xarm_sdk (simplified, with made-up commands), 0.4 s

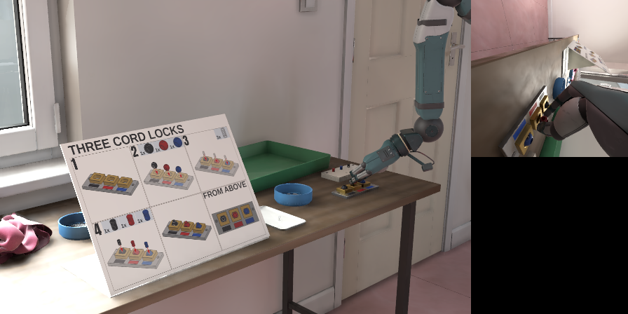R 534 40 35, 58 -46 -68, 61 79 -1, 6, tips 15 31 124, 16 60 125, 6 43 72. Base. Camera 551 1752 563, 18 -95 -27, -98 -18 0
arm.set_servo_cartesian([534.2, 39.6, 34.8, -179.0, 47.5, 142.9])
arm.set_gripper_position(51)
arm.move_thumb(15.3, 30.8, 124.5)
arm.move_index(15.6, 59.9, 125.4)
arm.move_middle(6.2, 43.3, 71.7)
base.move(0.0, 0.0, 0.0)

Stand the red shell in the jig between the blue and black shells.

arm.set_servo_cartesian([535.1, 39.9, 29.6, -178.5, 47.2, 143.3])
arm.set_gripper_position(31)
arm.move_thumb(15.4, 32.4, 123.5)
arm.move_index(15.5, 58.4, 125.0)
arm.move_middle(6.1, 43.3, 71.4)
